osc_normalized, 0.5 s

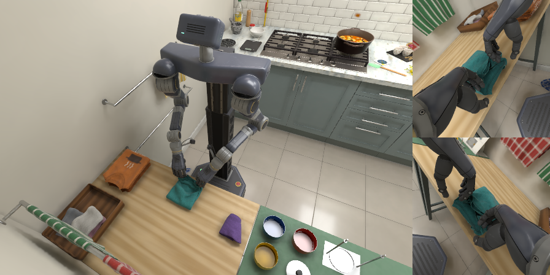R 288 -60 822, -3 12 -99, 89 46 3, 28, tips 15 25 124, 21 68 125, 4 68 125, -13 68 122, -28 71 109. L 288 66 822, -4 -12 -99, -84 54 -3, 27, tips 15 -26 124, 21 -68 125, 4 -68 125, -12 -68 122, -28 -71 109. Base. Camera 813 411 1899, -58 -33 -75, -44 90 -6

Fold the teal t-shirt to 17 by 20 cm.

[-0.086, -0.015, 0.053, 0.003, 0.092, -0.001, 0.42, 0.000, 0.000, 0.000, 0.000, 0.000, 0.000, 0.000, 0.000, 0.000, 0.000, 0.000, 0.000, 0.000, 0.000, 0.000, -0.083, 0.020, 0.053, 0.007, 0.098, 0.000, 0.44, 0.000, 0.000, 0.000, 0.000, 0.000, 0.000, 0.000, 0.000, 0.000, 0.000, 0.000, 0.000, 0.000, 0.000, 0.000, 0.000, 0.000, 0.000]
